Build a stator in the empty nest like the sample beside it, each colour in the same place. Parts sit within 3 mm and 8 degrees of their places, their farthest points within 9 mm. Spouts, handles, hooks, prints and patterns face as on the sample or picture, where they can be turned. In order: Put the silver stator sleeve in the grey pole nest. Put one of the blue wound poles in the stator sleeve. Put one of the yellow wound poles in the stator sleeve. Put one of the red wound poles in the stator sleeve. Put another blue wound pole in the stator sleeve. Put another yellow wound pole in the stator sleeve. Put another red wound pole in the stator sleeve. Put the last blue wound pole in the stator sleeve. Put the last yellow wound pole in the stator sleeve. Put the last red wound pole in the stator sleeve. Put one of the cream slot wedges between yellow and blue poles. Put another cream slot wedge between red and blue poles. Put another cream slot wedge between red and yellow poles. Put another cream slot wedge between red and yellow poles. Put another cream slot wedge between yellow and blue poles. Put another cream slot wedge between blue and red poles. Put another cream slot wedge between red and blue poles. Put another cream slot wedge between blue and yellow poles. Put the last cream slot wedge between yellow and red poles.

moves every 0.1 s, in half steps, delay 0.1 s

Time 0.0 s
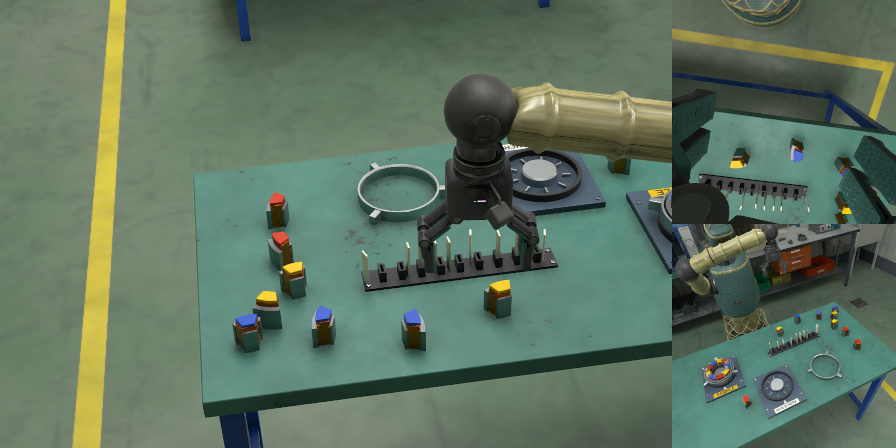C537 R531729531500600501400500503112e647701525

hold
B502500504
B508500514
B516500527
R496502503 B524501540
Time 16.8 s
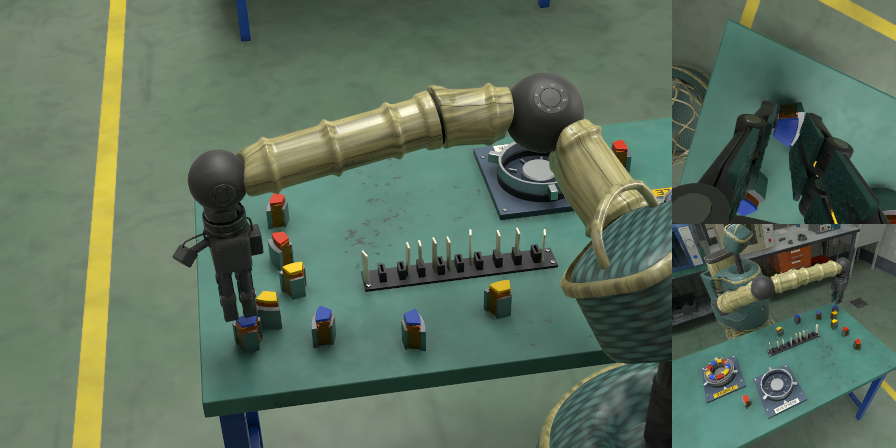C537 R443777571500600500476500597024e561713592

hold
R502500501
hold
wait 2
R499510502500500500510
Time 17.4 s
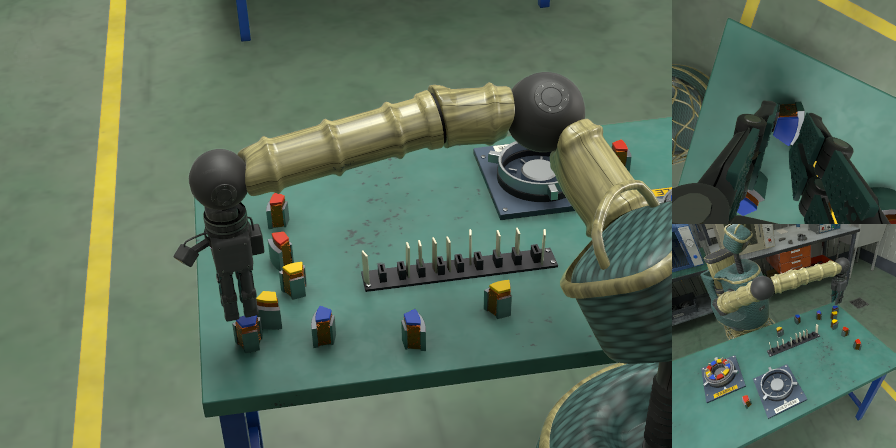C537 R443777571500600500476500597024e561713592

R496520505
R496536505
R496544503
R497538501
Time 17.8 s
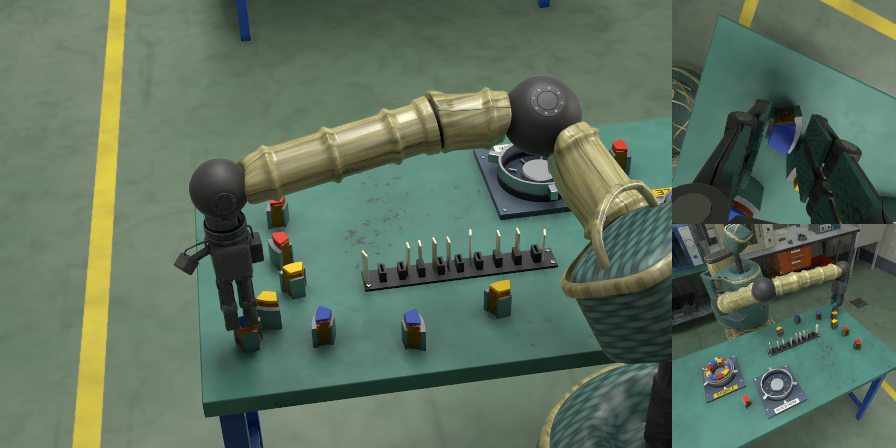C537 R442786572500600500476500597034e560716594

R499526502
R500514500
hold
hold
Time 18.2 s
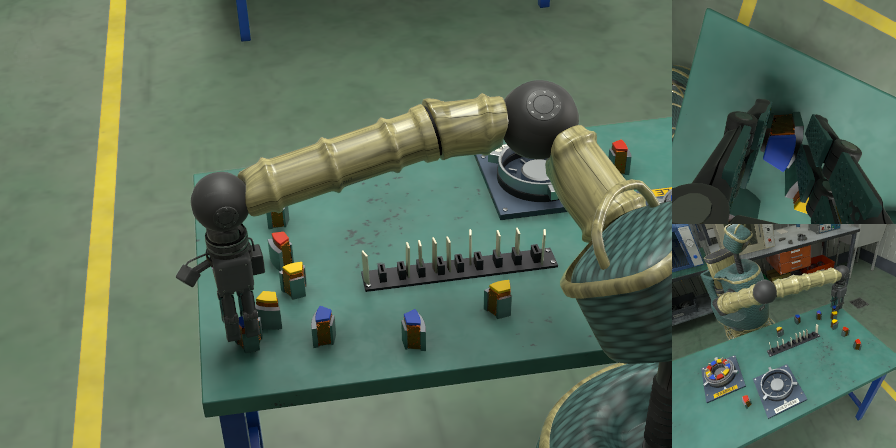C537 R442788572500600500476500597034e560717595

R500500500500500500466
hold
hold
hold
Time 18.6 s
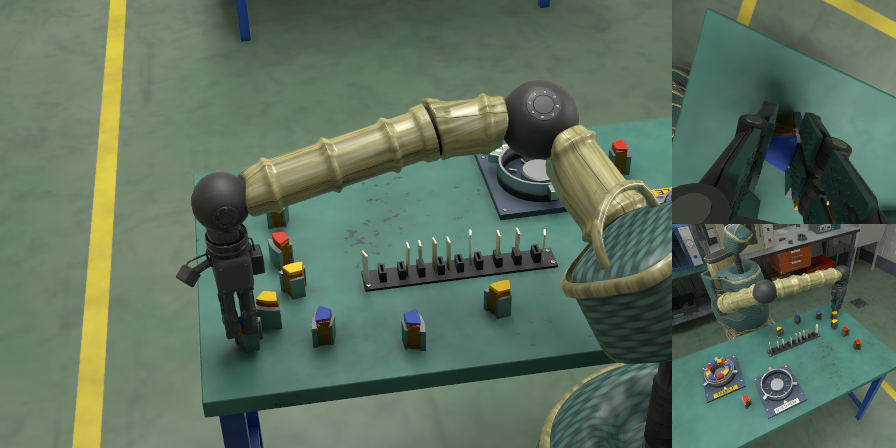C537 R442788572500600500476500597022e560717595

R500494500
R500482500
R502458501
R504430502
R516410512500496500500
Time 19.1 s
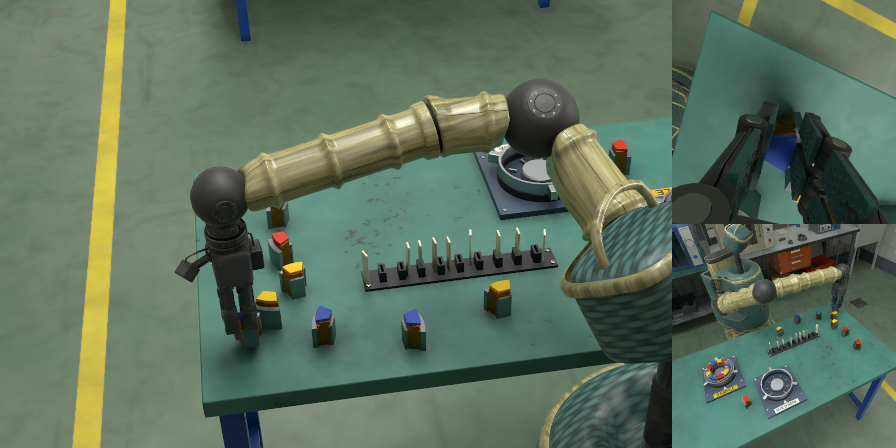C537 R442782572500600500476500597022e561714593

R537402529500490500500
R559412548500484500500
R575428560500478500500
R583444566500474500500
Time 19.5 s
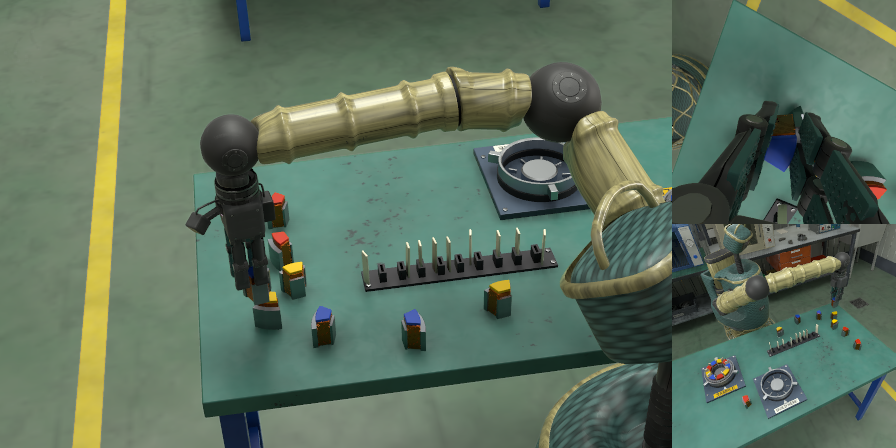C537 R454761582499600500465500594022e574709597

R588456571501474498500
R590464572501474498500
R592468573501472498500
R592474573500472500500
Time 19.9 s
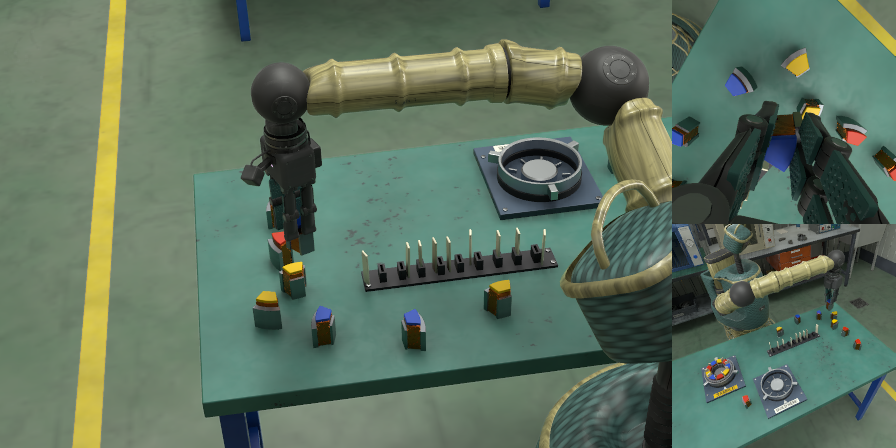C537 R471754596500600500449500586022e593709605

R593480573500474500500
R593484573501474498500
R593486573501474498500
R593490575500474500500
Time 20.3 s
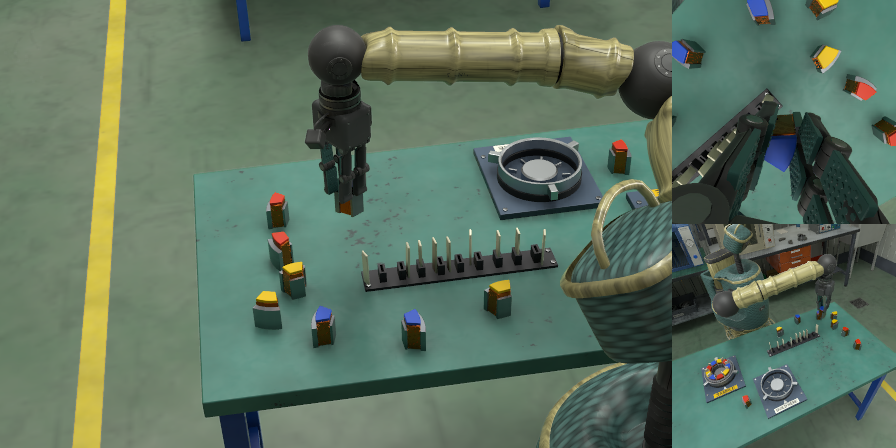C537 R492750612499600500432499574022e613713611

R593494575500474500500
R595498574501472498500
R593500573501472498500
R592502573500474500500
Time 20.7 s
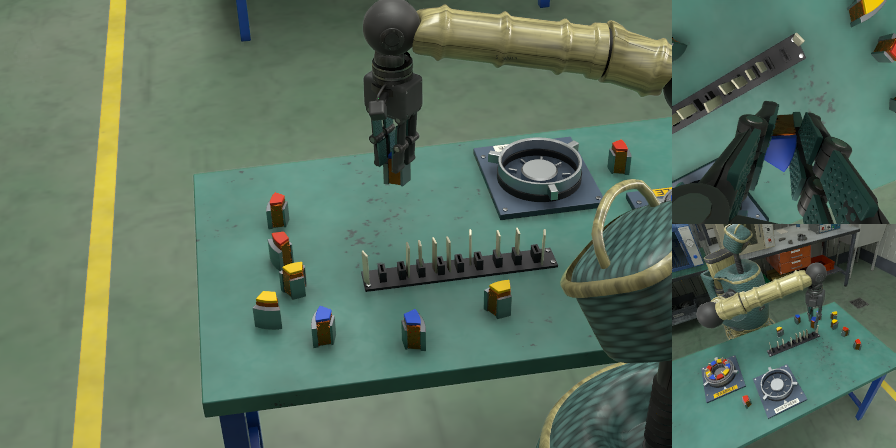C537 R515749631499600500417499556022e631720614

R593506575500474500500e573524504
R593510575501474498500e571512494
R592512573501474498500e567516494
R591516570501474498500e565528498
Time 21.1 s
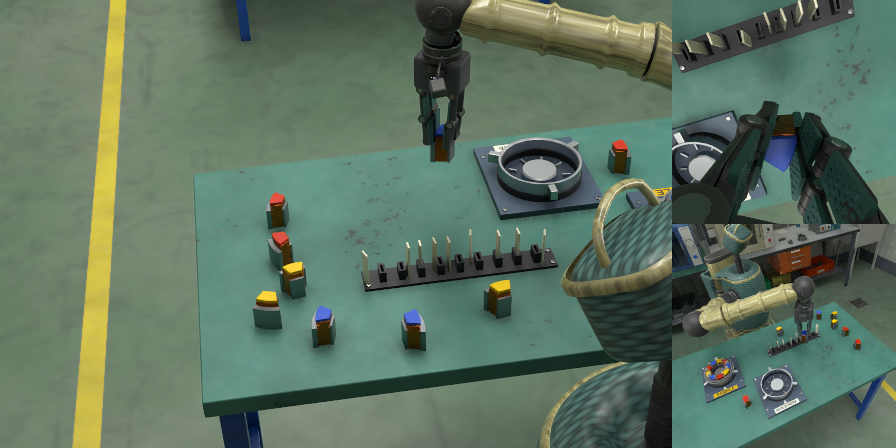C537 R535752648499600500408499538022e647724615

R590524572500474500500
R588532571500474500500
R584542569502474501500
R572550559503476499500
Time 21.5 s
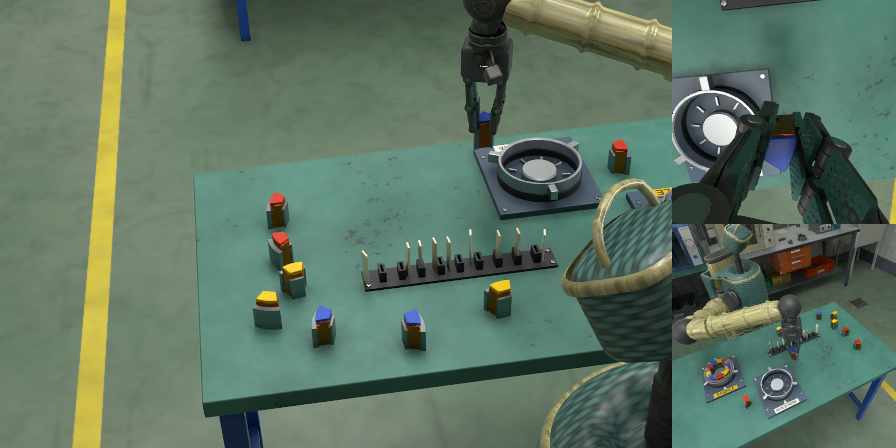C537 R553758663499600499402499522022e660733615

R556558545501478498500
R534552525500482500500
R515538510500490500500
R504520502503494499500
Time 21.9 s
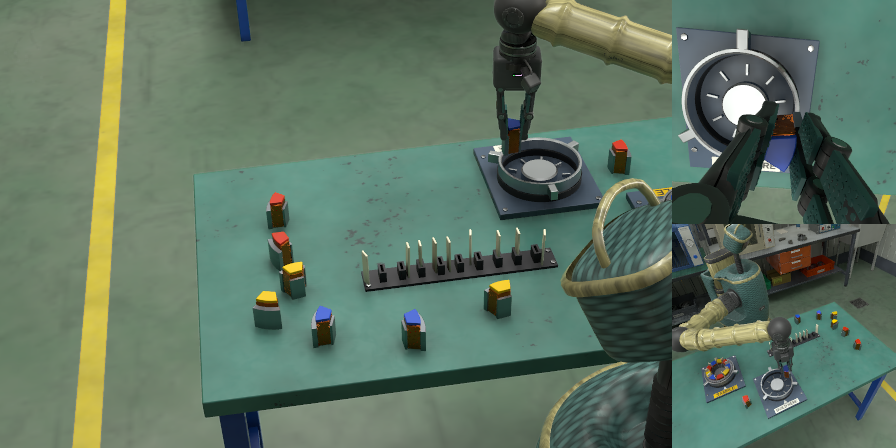C537 R564770672499600499400499507022e667740615

hold
R499498497500500500500
hold
R498496499
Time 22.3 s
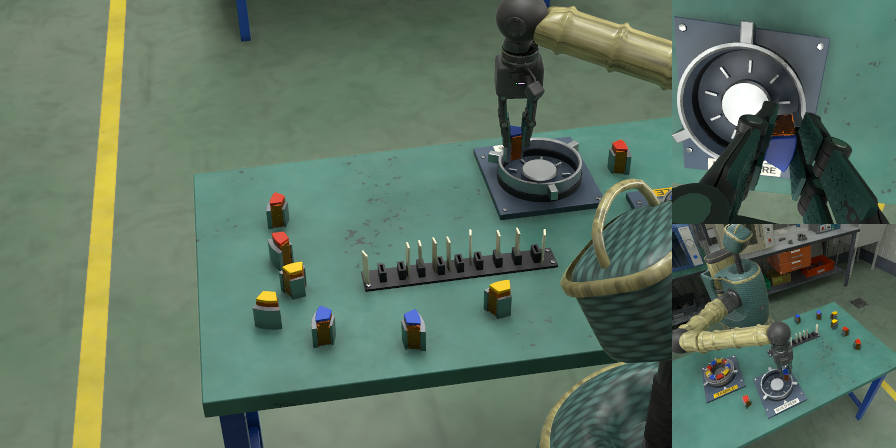C537 R564772672499600500400499505022e667740615

R496500498
R497512496
R499522497502500501500
R498530499
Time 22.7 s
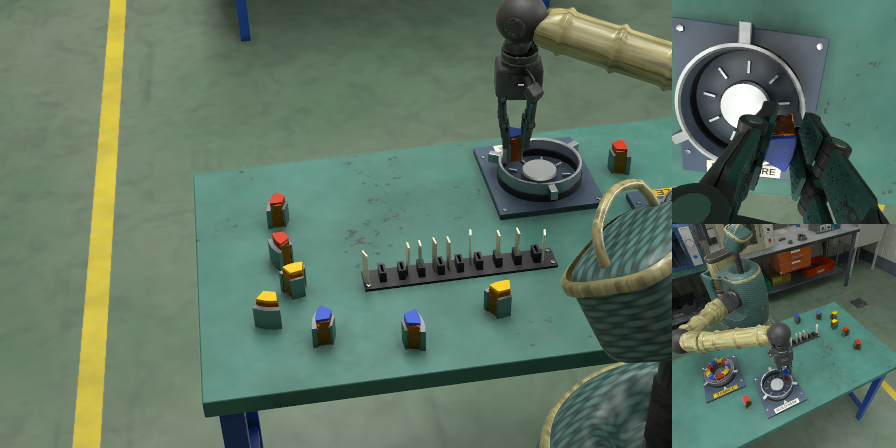C537 R564775672499600500400499505022e668741615

R498530499
R499526497
R501518498
R500512500
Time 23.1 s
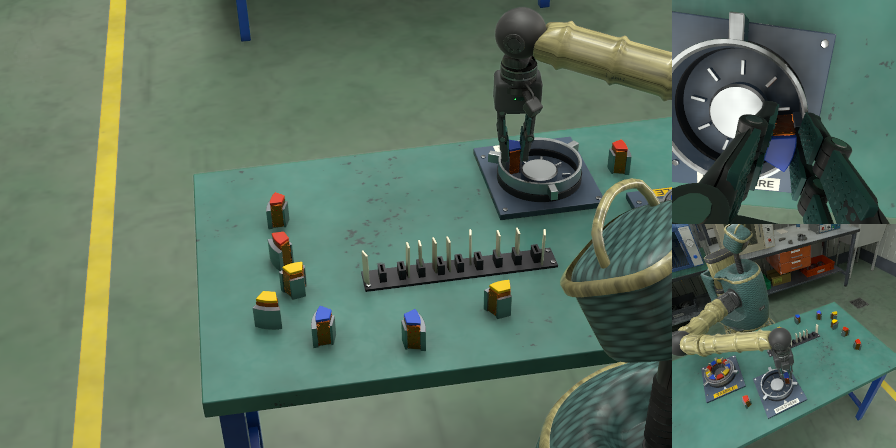C537 R564782672499600500400499505022e669743616

R498508499
R499506497
R499506497
R499508497
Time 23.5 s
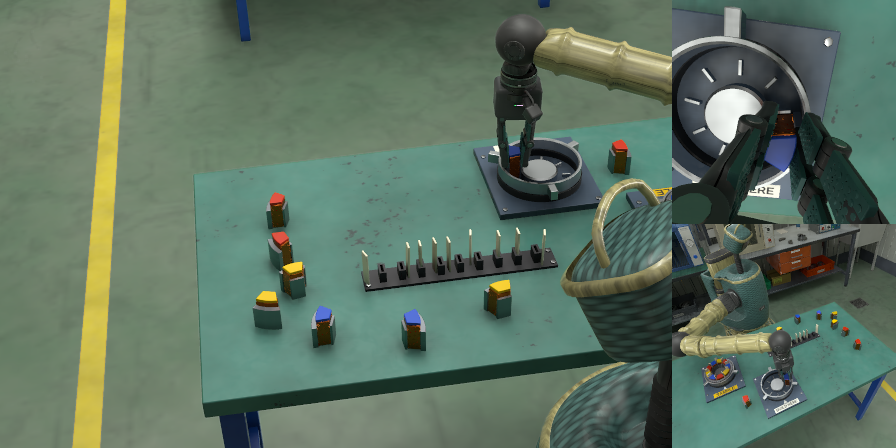C537 R564784672499600500400499505022e669744616

R499506497
hold
hold
hold
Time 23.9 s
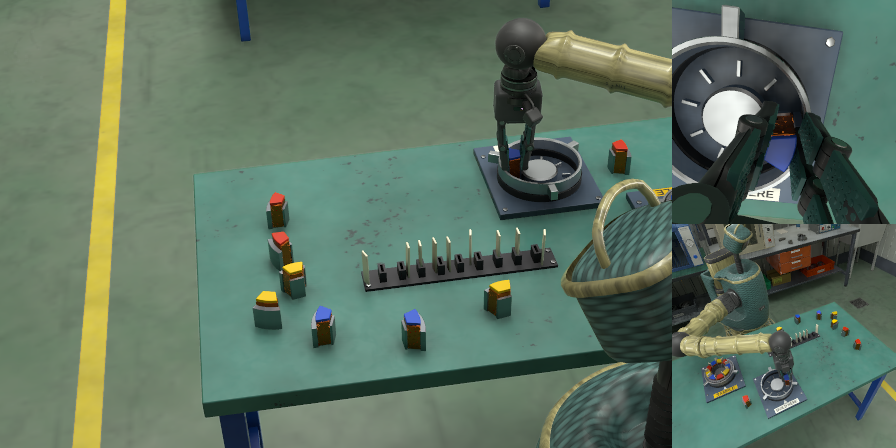C537 R564785672499600501400499505022e669744616

R498502499500500500512
R500498500
R500488500
R498472499
R494446495
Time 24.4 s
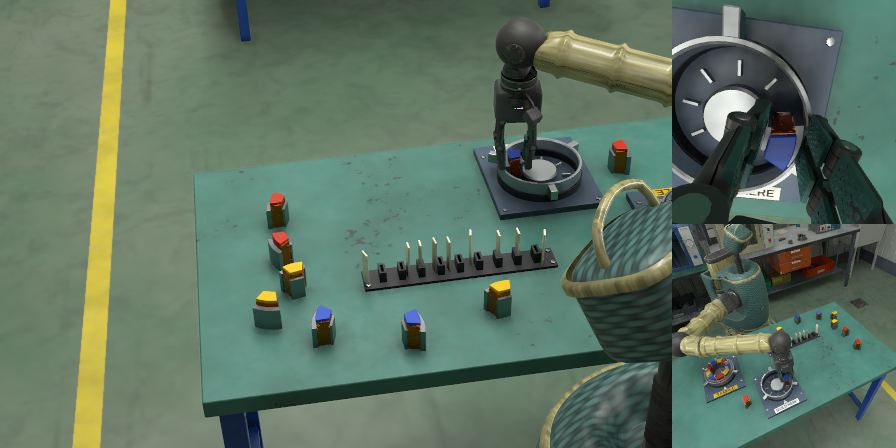C537 R564782672499600501400499505035e669743615

R485430489500502500500e482478500
R451446468500510500500
R416478444500520500500
R399494434501528498500
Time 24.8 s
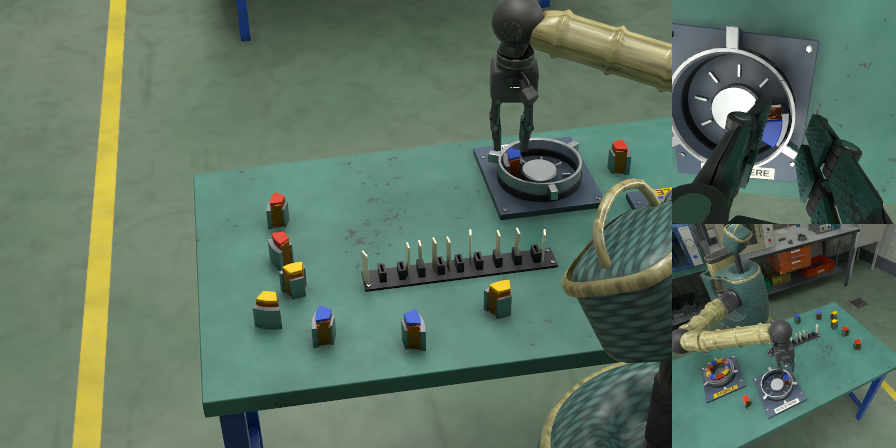C537 R556772667499600501401499510035e662738616

R399496432501536498500
R402498431500538500500
R401500433499538502500
R401500433499538502500e427478505
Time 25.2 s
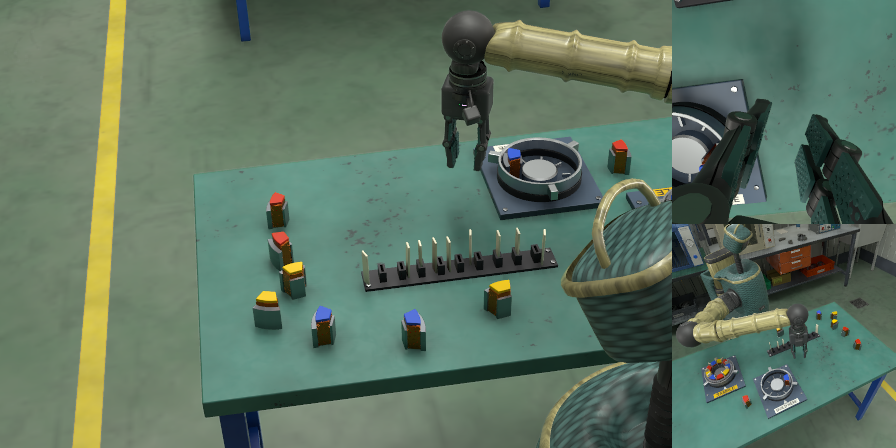C537 R532771650500600501408499540035e647730617

R401500433500536500500e423478503
R401504433498536499500
R401504433499538502500
R401504433499538502500
